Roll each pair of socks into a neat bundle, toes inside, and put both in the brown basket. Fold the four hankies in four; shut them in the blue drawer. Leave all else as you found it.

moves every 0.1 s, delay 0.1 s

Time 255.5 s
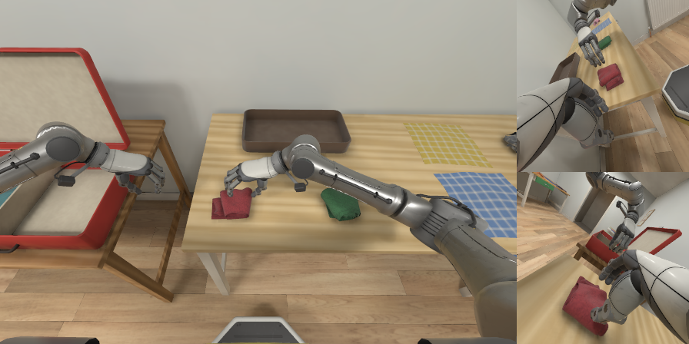C550 R487639345462592500408462498057t513514634i525587635m507587635r488588631e601610299 L417633344500600500404500473036t514476635i525423636m506423635r488423631e351575263 E500550

R507497499500502512500
R506498499500502509500
hold
hold
hold
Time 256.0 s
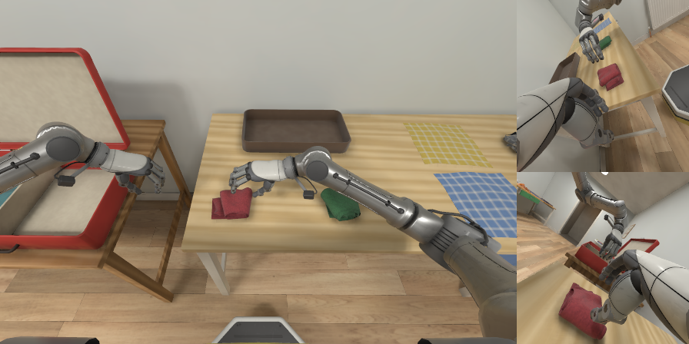C550 R489638345450587501413450501057t513514634i525587635m507587635r488588631e604614293 L417633344500600500404500473036t514476635i525423636m506423635r488423631e351575263 E500550

R501503499t500497500i500504500m500503500r500503500
R501506499500499500500
R500510499i500503500
R499514499500498500500
R499515498
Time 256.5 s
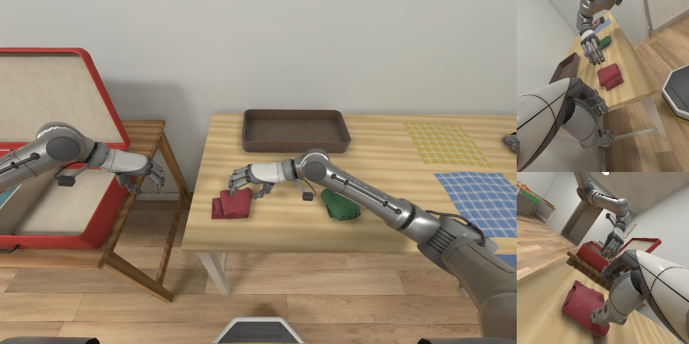C550 R488643345450587500413450499063t512512634i525591635m507590635r488591631e603615293 L417633344500600500404500473036t514476635i525423636m506423635r488423631e351575263 E500550

R500515499500498500500
R499515499
R499514499
R500511499
R500508499
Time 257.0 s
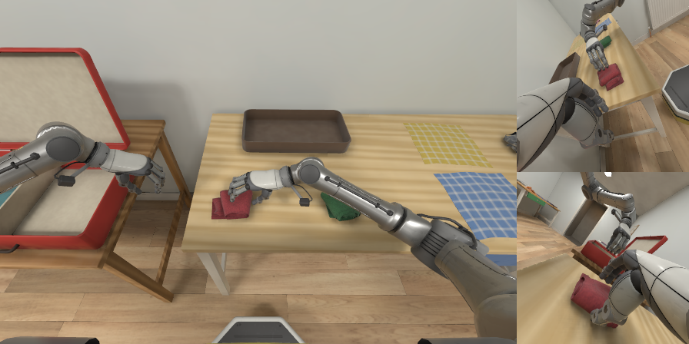C550 R488651345450587499413450498063t512511634i525591635m507590635r488591631e600617292 L417633344500600500404500473036t514476635i525423636m506423635r488423631e351575263 E500550

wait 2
R501499499
hold
Rt500502500i500498500m500498500r501498500
R500500499t501505500i500495500m500495500r501495500
Ri500495500
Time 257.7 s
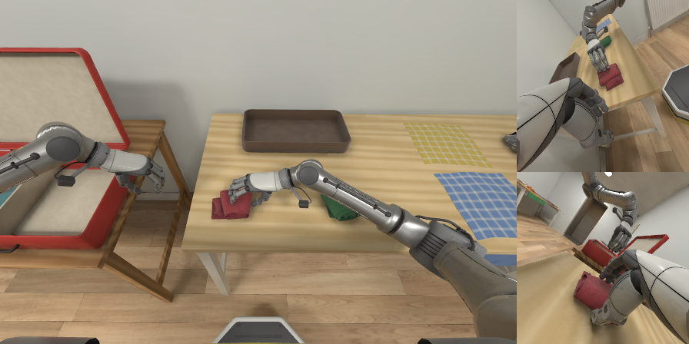C550 R487652345450587499413450498059t512513634i525589635m507588635r489589631e600618292 L417633344500600500404500473036t514476635i525423636m506423635r488423631e351575263 E500550

R500501499t501504500i500495500m500495500r500495500
Rt501504500i500495500m500495500r500495500
Rt501504500i500495500m500495500r500495500
R500500499t501504500i500495500m500495500r500495500
R500501499t501504500i500495500m500495500r500495500
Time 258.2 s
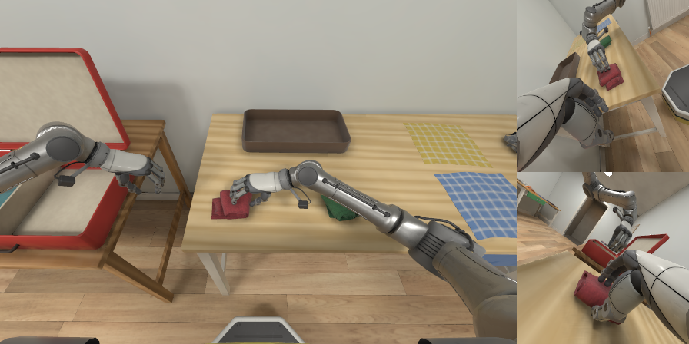C550 R487653345450587499413450498045t513520634i525581635m506580635r489581631e599618292 L417633344500600500404500473036t514476635i525423636m506423635r488423631e351575263 E500550

R500501498t501504500i500495500m500495500r500495500
R500501498t501504500i500495500m500495500r500495500
Rt501504500i500495500m500495500r500495500 L501499499
R501501499t501505500i500495500m500495500r500495500
Rt501505500i500495500m500495500r500495500
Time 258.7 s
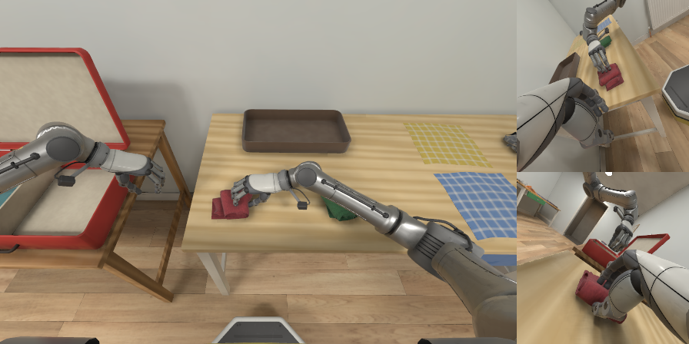C550 R487654345450587499413450498031t514525634i525573635m506573635r489573631e599619291 L417633344500600500404500473036t514476635i525423636m506423635r488423631e351575263 E500550

R500500499t501505500i500495500m500495500r500495500
R500500499t501505500i500495500m500495500r500495500
R500501499t501505500i500495500m500494500r500495500
R500501499t501505500i500494500m500494500r500495500
R500501499t501506500i500494500m500494500r500495500
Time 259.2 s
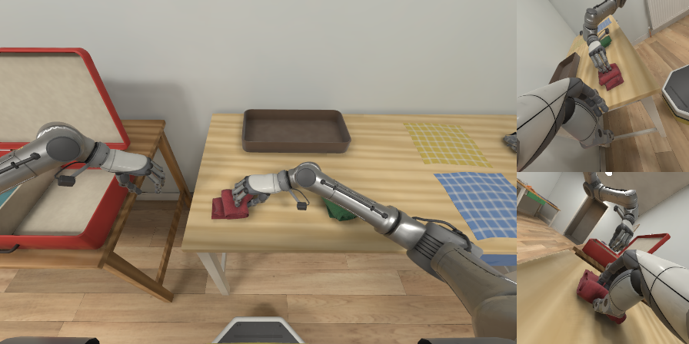C550 R486655345450587499413450498019t515531635i525567636m507566636r489565631e599619291 L417633344500600500404500473036t514476635i525423636m506423635r488423631e351575263 E500550

Ri500493499m500493499r500495500
R501501499t501507499i500492499m500493499r500495500
R500502499t501503499i500492499m500492499r500494500
R500502499i499493499m500492498r500494500
R500503499t501507499i499496499m500496498r499494499
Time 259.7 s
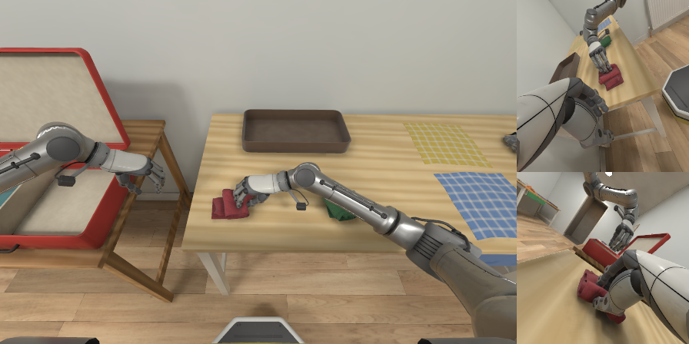C550 R486655345450587499414450498013t515532635i526561637m507560637r489558632e598619292 L417633344500600500404500473036t514476635i525423636m506423635r488423631e351575263 E500550

Rt502513497i498494497m499496497
R501504499t502518495i498491496m499494496r500496499
Rt502519495i498489496
Rt502518495
Rt502517495
Rt502517495
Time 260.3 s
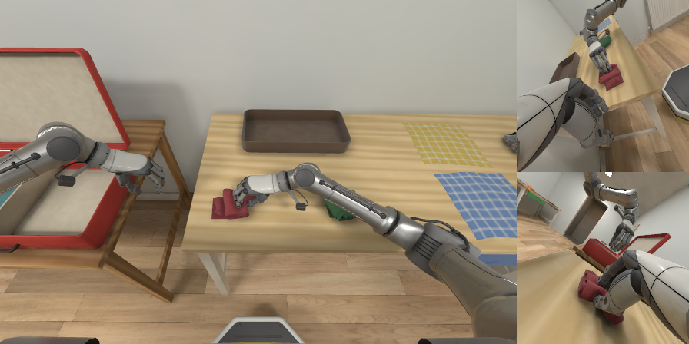C550 R486655345450586499414450497010t516535635i526561636m506561636r489556632e598619292 L417633344500600500404500473036t514476634i525423636m506423635r488423631e351575264 E500550

Rt502517495
Rt502517495
Rt502517495
Rt502517495
Rt502517495
R500501499499499496500t502517495
R499498499500499492500t502517495
R497495499500499488500t502517495r500496498
R496493499500499485500t502517495
R495492498501499484500t502517495
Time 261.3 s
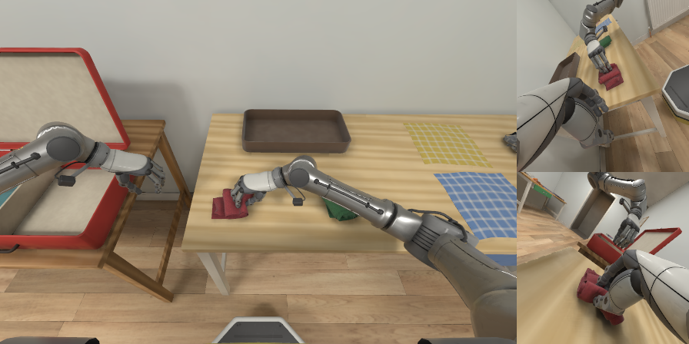C550 R485654345465594498407465496010t516534635i526560636m506560636r489555631e597614298 L417633344500600500404500473036t514476635i525423636m506423635r488423631e351575263 E500550

R494491498501499484500t502517495r500498499
R494491498501499484500t502518495
R494492498501499484500t502518495
R494492499501499484500t502518495m500494498
R493492499501498484500t502518495m500493498
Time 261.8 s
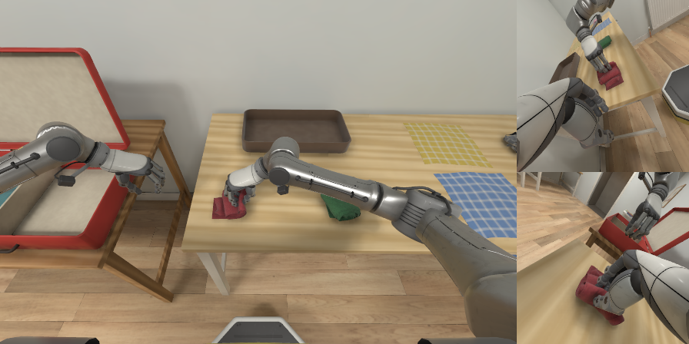C550 R483650345494600499400494494009t516534635i526559636m507560635r489554631e589606310 L417633344500600500404500473036t514476635i525423636m506423635r488423631e351575263 E500550

R492492498501498484500t502518495
R492492498502499484500t502519494i498490496
R491493498502498484500t502519494
R491494497502498484500t502519494m499493497
R491495498502498484500t502519494
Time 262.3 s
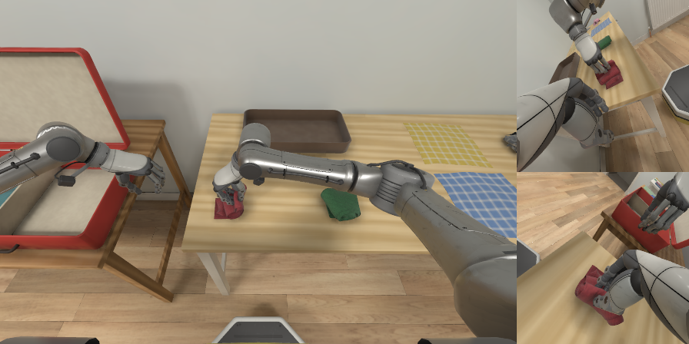C550 R479647344525597502404525491009t516534635i526558635m507559636r489554631e574596321 L417633344500600500404500473036t514476635i525423636m506423635r488423631e351575263 E500550

R490496498501498484500t502519494
R489498497501498484500t502520494
R489500497502498484500t502520494
R490502498503499484500t502520494
R489502497503499485500t502520494
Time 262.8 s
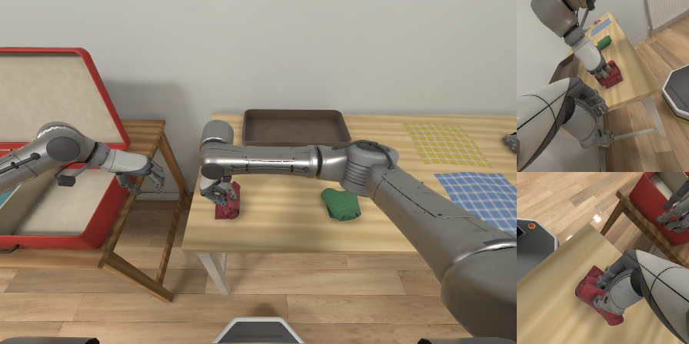C550 R475646344553585506416553489008t516534635i526558635m506559636r489554631e554588326 L417633344500600500404500473036t514476635i525423636m506423635r488423631e351575263 E500550

R488503497502498485500t502520494i498491497
R489505497502498485500t502520494
R489507497502498489500t502520494
R490508497502498494500t502520494
R493508497501498497500t502520494
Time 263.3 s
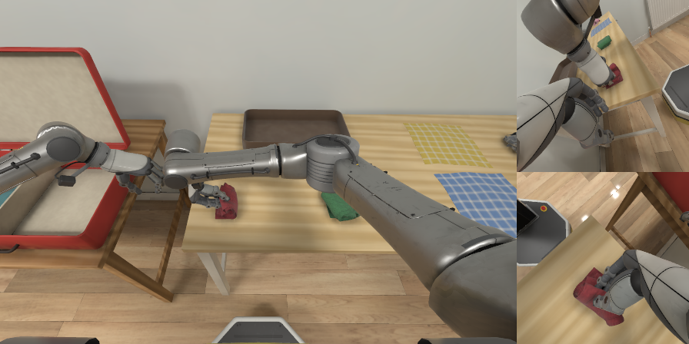C550 R469650343570570510431571489008t516534635i526558636m506558636r489554631e536584325 L417633344500600500404500473036t514476635i525423636m506423635r488423631e351575263 E500550

R496506498t502520494
R498503499t502520494
Rt502520494
Rt502520494
Rt502520494
Rt502520494
Rt502520494
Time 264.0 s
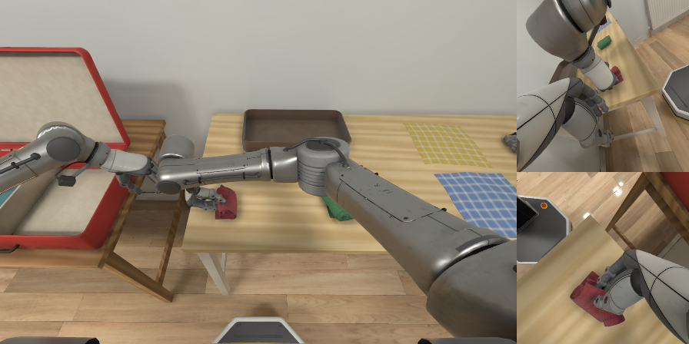C550 R467651343571570511431572488008t516534635i526558636m506558636r489554631e533585324 L417633344500600500404500473036t514476635i525423636m506423635r488423631e351575263 E500550

Rt502520494
Rt502520494
Rt502520494
Rt502520494
Rt502520494
Rt502520494
Rt502520494
Rt502520494
Rt502520494
Rt502520494
Rt502520494
Rt502520494
Rt502520494
Rt502520494
Rt502520494
Rt502520494
Rt502516495i498495498m500497498r500502500
Rt501508498i499502499m500503499r500508500
Rt500502499i499507500m500507500r500509500
Rt500501499i500507499m500506499r500511500
Ri500505499m500505499r500507500
Ri500503500
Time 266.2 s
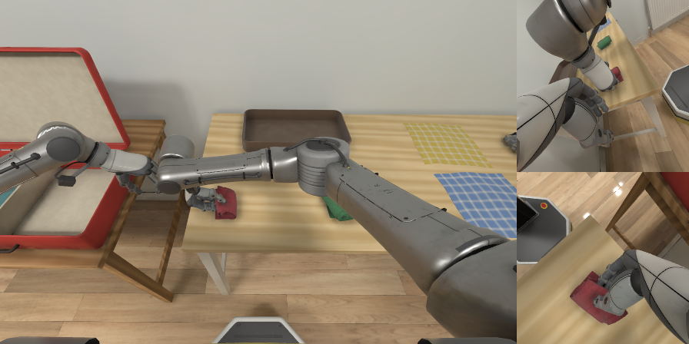C550 R468651343571570511431572488016t516534634i525566635m506566635r489566631e533585324 L417633344500600500404500473036t514476634i525423636m506423635r488423631e351575263 E500550

Ri500501500m500501500r500501500
Ri500499501m500499501
Rt500505499i500499500m500500501r500498500
Rt501510498i499496499m500499500r500496500
R500499499t501514497i499494498m500497499r500495500 L500499498
R499499499t501509498i500496499m500498499 L498498497
R498498498500500501500t500505498i500497499 L496498497
R497498498500500502500t500503499i500498500r500498500 L495498496
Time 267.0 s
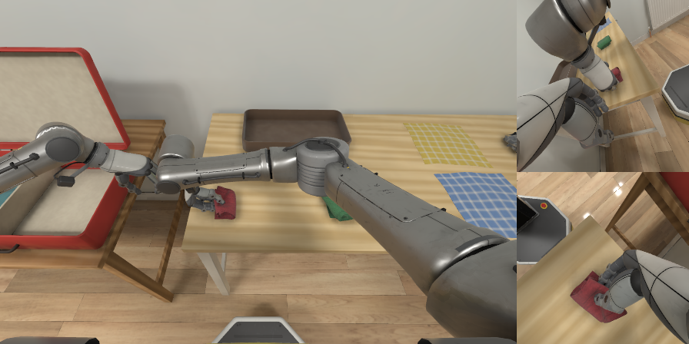C550 R467651343571570511431572488010t517539634i525566635m506566635r489563631e532585324 L416633343500600500404500473036t514476635i525423636m506423635r488423631e351574262 E500550

R496498498500500502500t500502500 L494498496
R496498498500500502500t500502500i500499500 L493498496
R496498498500500502500 L493498495
R496498498500500502500m500499500r500499500 L494498495
R497498498500500502500t500502499 L495498496
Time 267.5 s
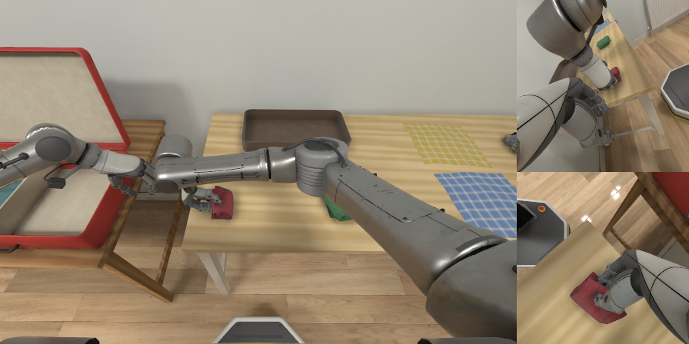C550 R464651342568572511429569488012t516538635i525566636m506566635r489561631e532585324 L413632341500600500404500473036t514476635i525423636m506423635r488423631e349572259 E500550

R497498498500500502500 L494498496
R498498498 L495498496
R498498498500500501500t500502500 L497498497
Ri500499500 L499498498501501500500
hold
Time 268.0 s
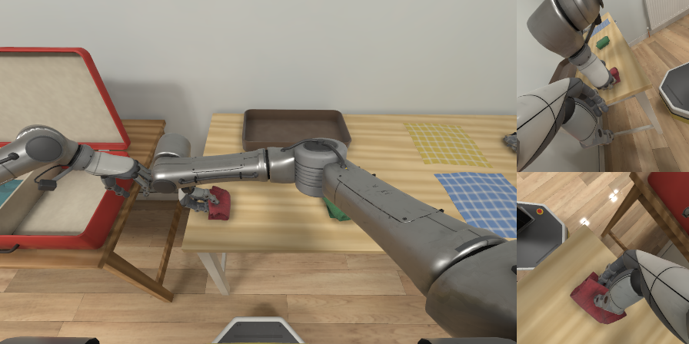C550 R462650342567574511427567488013t516537635i525566635m506566635r489561631e531585324 L410632340500600500404500473036t514476635i525423636m506423635r488423631e349570257 E500550

L501499499500500500500
hold
Rr500499500
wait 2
R500494499500500503500t500501500i500501500m500501501r500502500
R499487499500500506500t498491500i500509500m500510501r500512501
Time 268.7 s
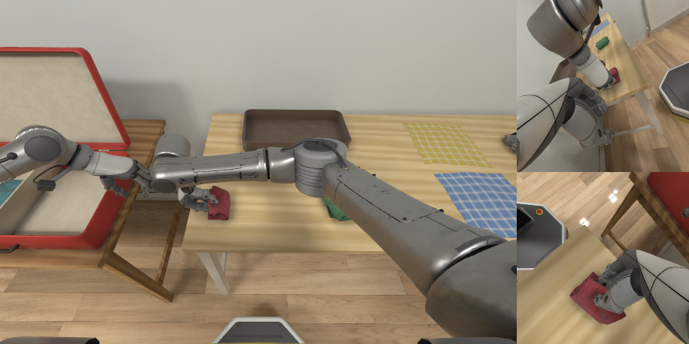C550 R462649342565575511426566488013t516537635i525566636m506566635r489561631e532585324 L410632340500600500404500474036t514476635i525423636m506423635r488423631e349570257 E500550

R499480499499500510500t497479500i500520500m500517500r500520501
R500476499498500513500t496476499i500522499m500521499r500523500
R504479500498501515500m500516499
R508484502498503517500i500507500r500512499
R512488503497503517500
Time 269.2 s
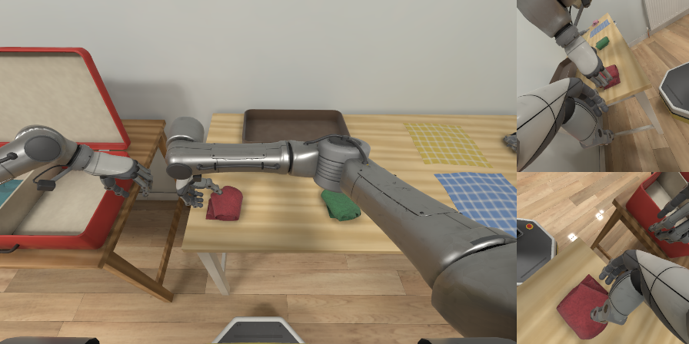C550 R462640342544589508412545488062t512512634i525590635m506590635r489587632e547586326 L410632340500600500404500474036t514476635i525423636m506423635r488423631e349570257 E500550

R514489504497503517500
R516491504498504517500
R517493504498504517500
R516496503498504517500
R516498502498504517500
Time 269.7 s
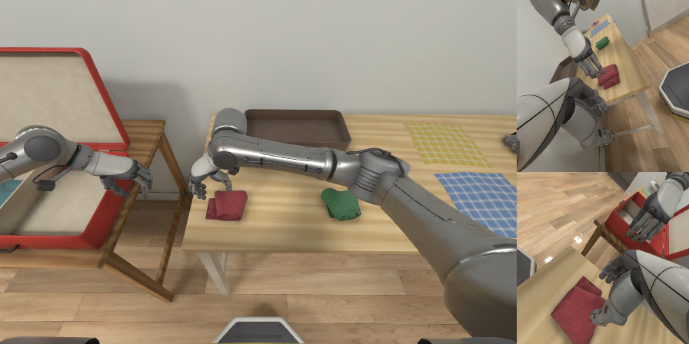C550 R468636344514599502401514493064t512511634i525591636m506591635r488591631e569596322 L409632340500600500404500474036t514476635i525423636m506423635r488423631e348570257 E500550

R516499501499504516500
R516500501500505516500
R516500500500505517500
R516500500500505517500
R514501500499504513500
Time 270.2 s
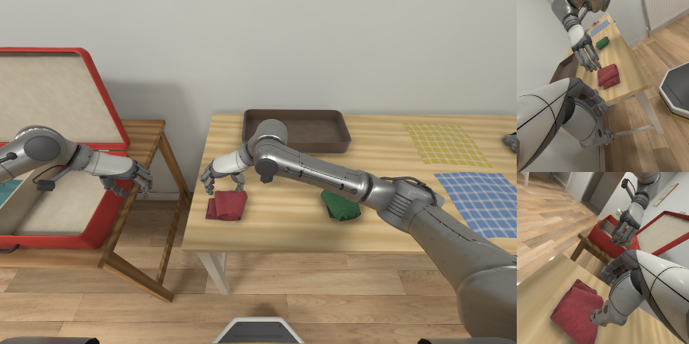C550 R475636345482598502402482502064t512511634i525591636m506591635r488591631e586608309 L409632340500600500404500474036t514476635i525423636m506423635r488423631e348570257 E500550

R510501500499503509500
R505500499500501505500
hold
hold
hold
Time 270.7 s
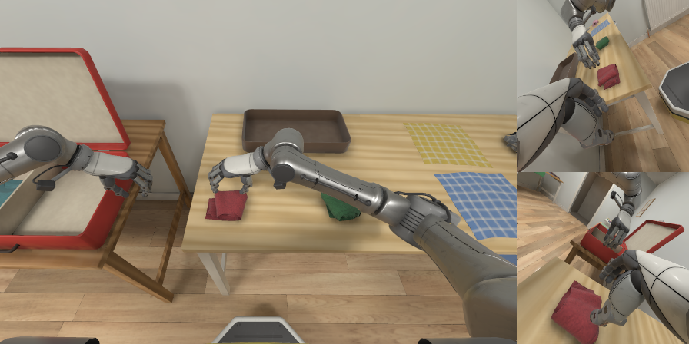C550 R477636345474596502404474504064t512511634i525591636m506591635r488591631e590611305 L409632340500600500404500473036t514476635i525423636m506423635r488423631e348570257 E500550

R502500499500500501500t501504500i500497500m500497500r500497500 L505495496500498500500
R504501499t501505500i500496500m500495500r500495500 L510491492500496500500
R506503498500500502500i500496500 L515487487500493500500
R506504497500500504500i500499500m500499500 L518485484500491500500
R506504498500500504500t500507500i499496500m500499500 L520483484500491500500
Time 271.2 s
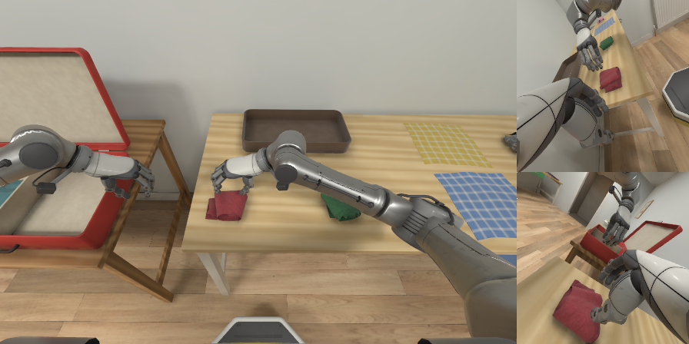C550 R479637345470595501405470504055t513516634i525587636m506586635r489586631e592612303 L415627336500600500407500464036t514476635i525423636m506423635r488423631e347566254 E500550

R506504499501500504500t500501500i500499500 L520483484500491500500
R507505498500500504500t500499500 L520483484501491500500
R507504498500500504500 L520483483501491499500
R507503499500500504500 L520483483500491499500
R506504498500500503500 L520485485500492500500e505535495
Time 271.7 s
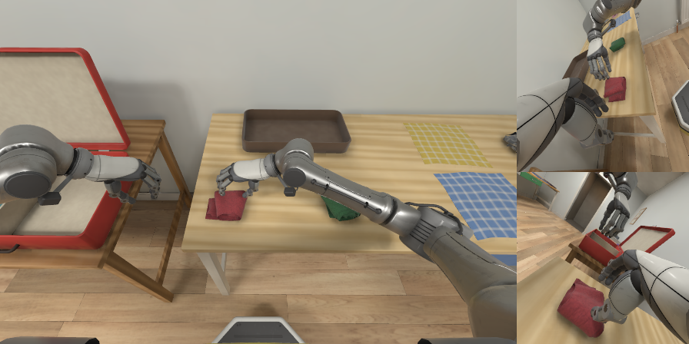C550 R481640345463593501407463504053t513516634i525586636m506586635r489586631e596614299 L425618327500600500414500449036t514476635i525423636m506423635r488423631e345560250 E500550

R505504498500500503500 L513490491500495500500e519588495
R504503499 L502496496500497500500e522581496
R504502499500500502500 L499500498499499500500e513536500
R504501499
hold
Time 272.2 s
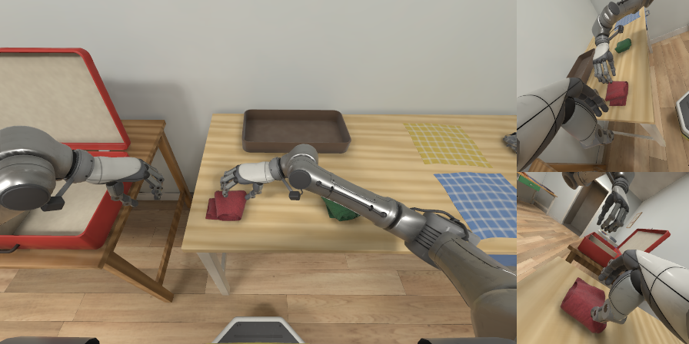C550 R483642345460591501409460504053t513516634i525586636m506586635r489586631e598615296 L428616325500600500417500444036t514476635i525423636m506423635r488423631e352587247 E500550

L501499499
hold
hold
R500502499
R501505498500500501500
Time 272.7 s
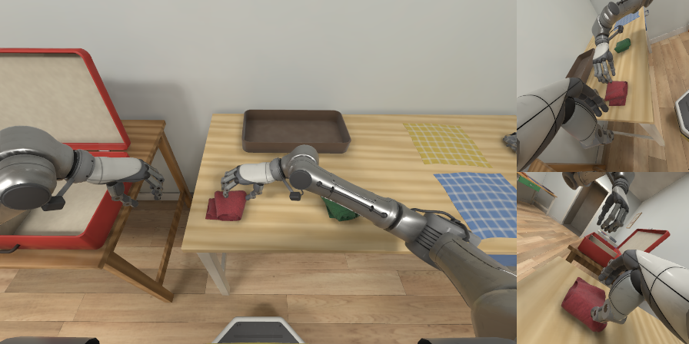C550 R483642345460591501409460504053t513516634i525586636m506586635r489586631e598616296 L428616325500600500417500444036t514476635i525423636m506423635r488423631e351587248 E500550

R501509498
R501512499501500501500
R500513499
R500513498
R501513498
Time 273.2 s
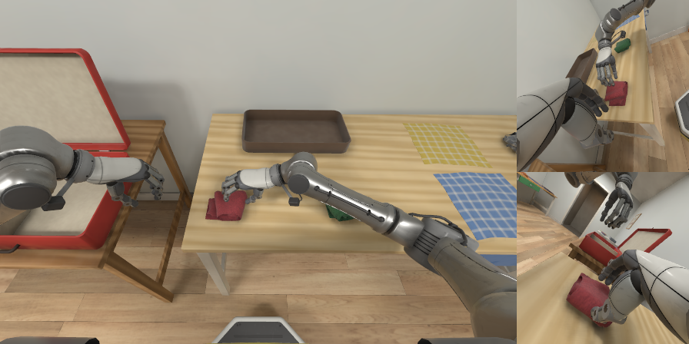C550 R483649344458591502409458504053t513516634i525586636m506586635r489586631e597618294 L428616325500600500417500444036t514476635i525423636m506423635r488423631e351587248 E500550

R501512499500500501500
R500509499
R500507499
hold
hold
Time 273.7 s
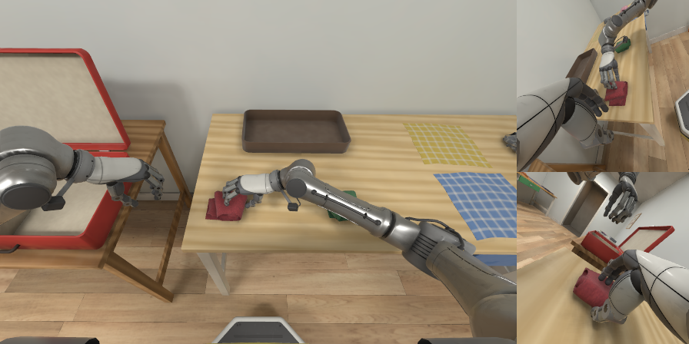C550 R483654344458591502410458504053t513516634i525586636m506586635r489586631e597619292 L428616325500600500417500444036t514476635i525423636m506423635r488423631e351587248 E500550

hold
R501500499t501503500i500496500m500497500r500496500
Rt501505500i500494500m500495500r500495500
R501500499r500495500
R501500499t501504500i500494499m500495500r500495500
R501501499t501504500i500493499m500495500r500495500
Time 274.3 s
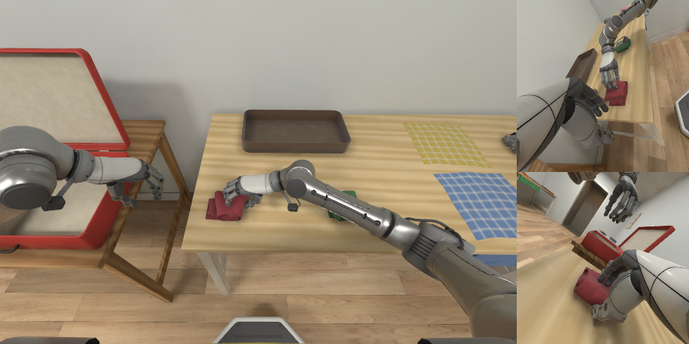C550 R483654344458591502409458504043t514521634i525580636m506581635r489580632e596619292 L428616325500600500417500444036t514476635i525423636m506423635r488423631e351587248 E500550

Ri500494500m500495500r500495500
R501500499t501504500m500495500r500495500
R501500499t501504500i500496500m500495500r500495500
R501501499i500494500m500495500r500494500
Rt501504500m500495500r500495500
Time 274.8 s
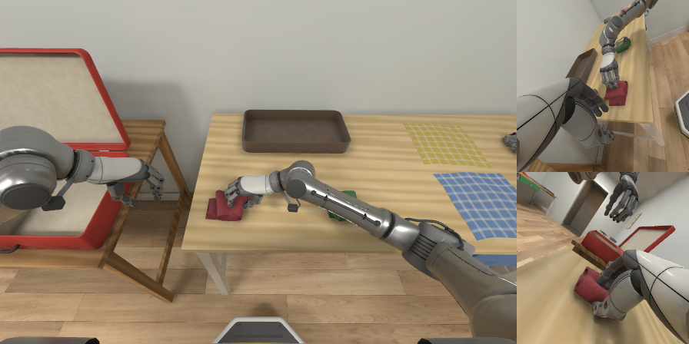C550 R483655344458591502410458504030t515526634i525572636m506573635r489572632e596620292 L428616325500600500417500444036t514476635i525423636m506423635r488423631e351587248 E500550

R500501499t501504500i500495500m500495500r500494500
Rt501504500i500494500m500495500r500494500
R501501499t501504500i500494500m500494500r500494500
Rt501505500i499493499m500494499r500494500
R501501499t501505500i499492499m500494499r500494500
